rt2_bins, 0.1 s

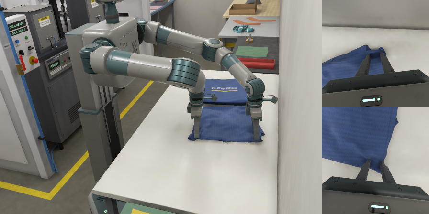R 471 -51 843, 0 0 -100, 17 -99 0, 39. L 753 -1 842, 10 2 -100, 17 -98 0, 37. Base. Camera 759 -1249 1687, -32 81 -49, 94 33 -7

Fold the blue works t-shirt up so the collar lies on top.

0 128 128 128 128 128 128 182 128 128 127 128 128 128 181 128 128 128
